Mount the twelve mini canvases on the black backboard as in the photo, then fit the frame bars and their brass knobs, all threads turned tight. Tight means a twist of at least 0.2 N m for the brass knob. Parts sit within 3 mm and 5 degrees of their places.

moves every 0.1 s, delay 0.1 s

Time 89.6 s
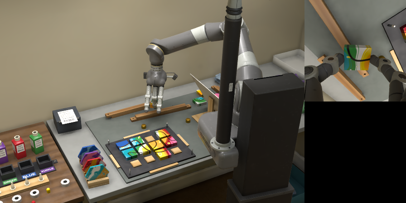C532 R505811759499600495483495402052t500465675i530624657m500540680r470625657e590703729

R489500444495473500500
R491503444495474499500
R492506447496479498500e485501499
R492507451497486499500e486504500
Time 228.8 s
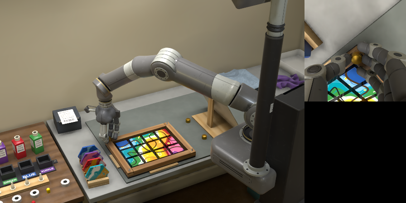C532 R448822698500600500538500592020t500480676i530513676m500523679r470515676e513702644

R500500501500555500500i500499500r500499500
R500500501500555500500m500487496
R500500501501555500500t500509497
R500500501501555500500i500499500r500499500
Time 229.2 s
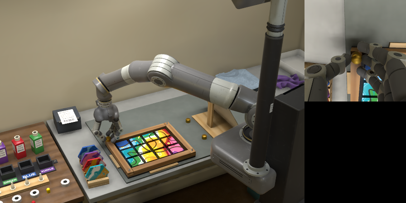C532 R447822698500600500595500532020t500480676i530512676m500523679r470514676e510706638

R501500501500554500500
R501500501500553500500
R501500500500552500500t500507497m500489497
R501499500500550500500i500501500r500501500
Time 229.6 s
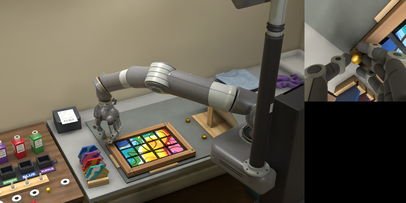C532 R447822698500600500587500450020t500480676i530512676m500523679r470514676e507710632

R501499500500543500500e496511487
R501500500500533501500
R501500500500517500500m500488496
Rt500509497i500499500r500499500
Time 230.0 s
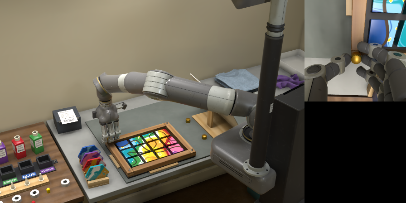C532 R447822699500600500538500408020t500479676i530512676m500523679r470514676e505715628

R500499500500500500500t500510496m500488496
hold
hold
R500499499500499500500t500507498m500490497
R501499499500497500500t500503499m500495499
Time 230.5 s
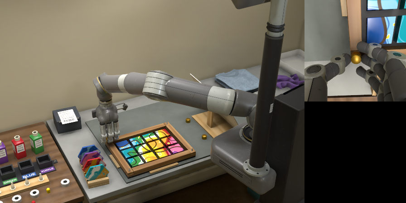C532 R448822699500600500534500406020t500479676i530512676m500523679r470513676e505715628

R501499499500492500500t500499500m500501500
R501499498500487500500t500498500i500502500m500502500r500502500
R501500498500477500500t500498500i500504500m500503500r500504500
R501500499500466500500t500497499i500505500m500504499r500505500
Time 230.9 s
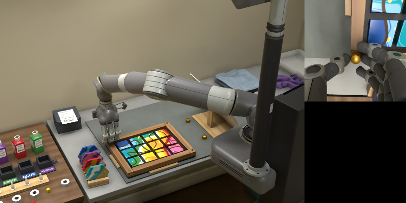C532 R448822698500600500543500410022t500478676i530511676m500523679r470513676e505714628

R501500500500457500500t500495499i500510501m500504499r500509501
R500500500500450500500t500495499i500510501m500502499r500508501
R501500500500447500500t500496500i500508501m500500499r500507501
R500499500500446500500t500499500i500505501m500499500
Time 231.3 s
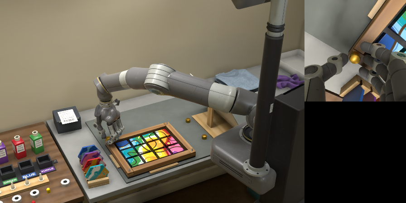C532 R448822698500600500585500447030t500473676i530519677m500527678r470520677e507710632

R500499501500445500500r500502501
R500499501500445500500
R500500500500445500500
R500500500500445500500
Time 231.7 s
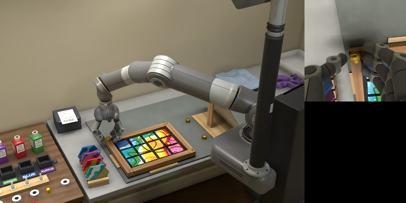C532 R448822698500600500592500539032t500471676i530525678m500526678r470526678e510705638

R500500501500445500500
R500500500500445500500
R500499500500445500500
R500499500500445500500
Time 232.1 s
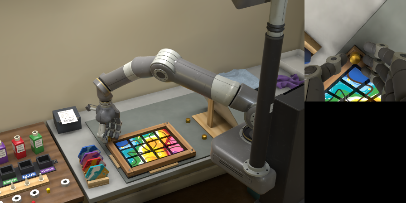C532 R448822698500600501531500595032t500471676i530525678m500526678r470526678e513702644

R500500500500445500500
R500500500500445499500
R500500500500445499500
R500500500499445500500
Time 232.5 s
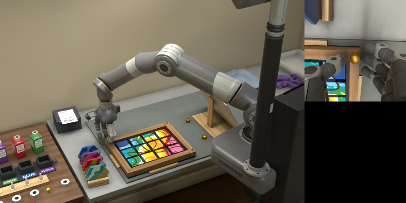C532 R448822698500600501448499585032t500471676i530525678m500526678r470526678e517700651

R500500500499446500500
R500499500500447500500
R500500499500448500500
R500500499500448500500
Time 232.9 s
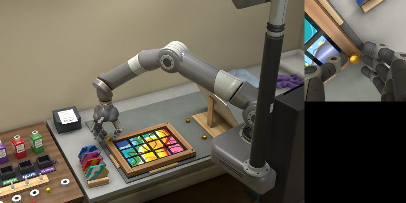C532 R448822698500600500402500518032t500471676i530525678m500526678r470526678e520700657

R501500500500448500500
R501500500500448500500
R500500499500448500500
R500500500500448500500
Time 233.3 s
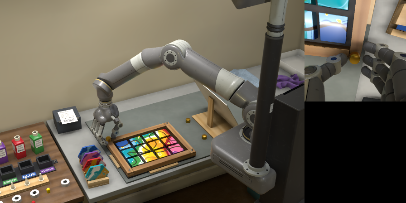C532 R448822698500600500420500441032t500471676i530525678m500526678r470526678e524700662

R501500500500447500500
R501500500500447500500
R500500500500448500500
R500500500500450500500
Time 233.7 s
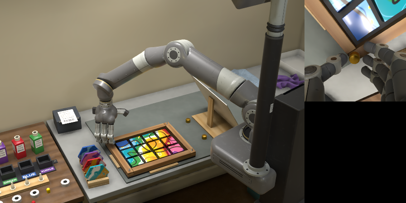C532 R448822698500600500489500401032t500471676i530525678m500526678r470526678e527701667

R500500500501452500500
R500500500501458500500
R500500500500468500500
R500500501500483500500
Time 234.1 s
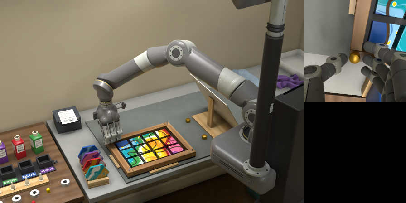C532 R448822698500600501558501419032t500471676i530525678m500526678r470526678e529703671

hold
hold
R500500500500502500500t500501500i500499500m500498500r500498500
R500500500500504500500t500509500i500496500m500494500r500495500
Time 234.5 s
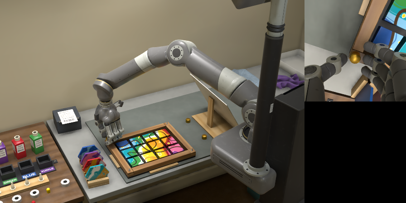C532 R448822698500600501570501429032t500471676i530525678m500526678r470526678e530703671

R500500500500508500500t500510500r500495500
R500500501500513500500t500504500i500496500m500494500r500495500
R500500501500523500500t500499500i500496500m500495500r500495500
R500500500499534500500i500496500m500499499
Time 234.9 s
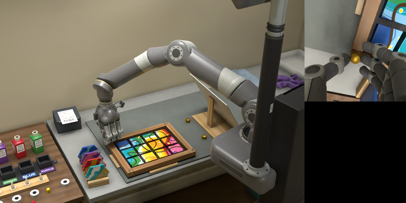C532 R448822698500600501560501420022t500477676i530522678m500522679r470521678e529703671

R500500501500542500500t500504499i500499500m500497499r500499500
R500500501500547500500t500513496i500497498m500493497r500496498
R501500500500549500500t500519493i500494497m500488496r500493497
R501500500500550500500t500519492i500493497m500487495r500492496
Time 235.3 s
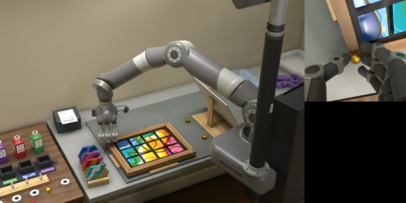C532 R448822699500600500502500400021t500478675i530519677m500522679r470517678e527702668

R501499499500551500500t500518493i500494498m500485495r500494498
R501499498500552500500m500484495r500496499
R500500497500553500500t500515494m500483495
R500499497500552500500i500499500
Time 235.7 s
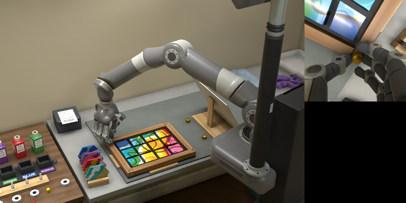C532 R448822699500600500430500428018t500482674i530512675m500524679r470510675e525701664

R499499497500552501500t500512496i500500501r500501501
R499500498500553501500t500511496i500501501m500483495
R499499498500553500500t500510496m500484495r500502501e490499483
R499500498500552500500t500509496i500502500m500487496
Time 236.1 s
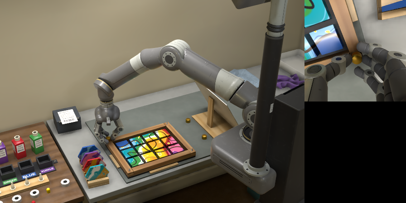C532 R449822698500600500400500492019t500482675i530511675m500523679r470509675e522699658

R498500498500552500500t500508498i500503501m500488497r500503501
R498499499500554501500t500507498m500486496
R499500499500555501500
R499500499500555500500m500487495
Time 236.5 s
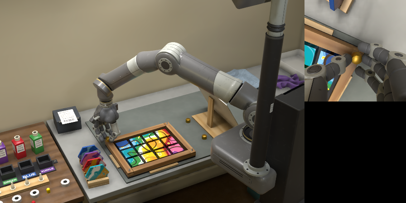C532 R448822698500600500434500575019t500481675i530514676m500523679r470512676e518700651

R499500499500555500500
R499500500500555500500m500487496
R499500500500555500500
R499500500500555500500
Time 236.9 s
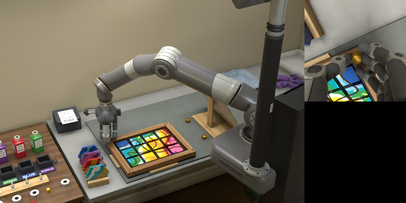C532 R448822697500600500513500599019t500481675i530514676m500523679r470512676e514701645

R500500500500555500500m500488496
R500500500500555500500t500507498
R500500501500555500500
R500500501500555500500m500487496
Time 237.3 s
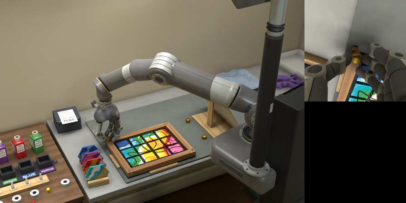C532 R447822698500600500584500555019t500481676i530514676m500523679r470512676e511704639

R501500500500555500500t500506498m500488497
R501500500500554500500
R501500500500553500500m500489497
R501500500500553499500t500506498i500501501r500501501
